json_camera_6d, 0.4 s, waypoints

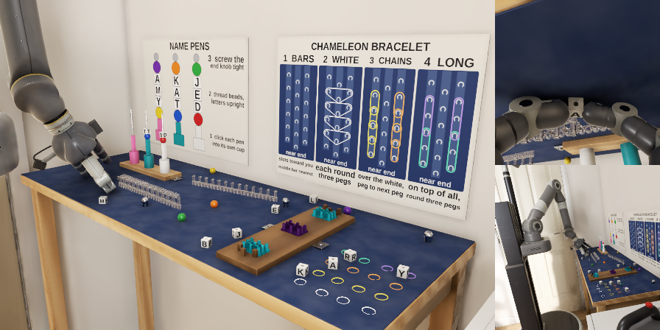R -336 48 1084, 40 75 52, -48 -32 82, 11, tips 0 -20 157, 30 121 160, 0 14 159, -30 119 162. Base. Camera 336, 0 -97 -26
{"arm": {"position": [-0.336, 0.048, 1.084], "rotation": [-0.779, 0.582, -0.232, -0.480, -0.315, 0.819], "gripper": 0.011, "thumb": [0.000, -0.020, 0.157], "index": [0.030, 0.121, 0.160], "middle": [0.000, 0.014, 0.159], "ring": [-0.030, 0.119, 0.162]}, "base": [0.000, 0.000, 0.000]}

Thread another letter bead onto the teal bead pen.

{"arm": {"position": [-0.337, 0.045, 1.084], "rotation": [-0.779, 0.579, -0.241, -0.487, -0.316, 0.815], "gripper": 0.000, "thumb": [0.000, -0.018, 0.157], "index": [0.030, 0.112, 0.167], "middle": [0.000, 0.011, 0.158], "ring": [-0.030, 0.110, 0.168]}, "base": [0.000, 0.000, 0.000]}
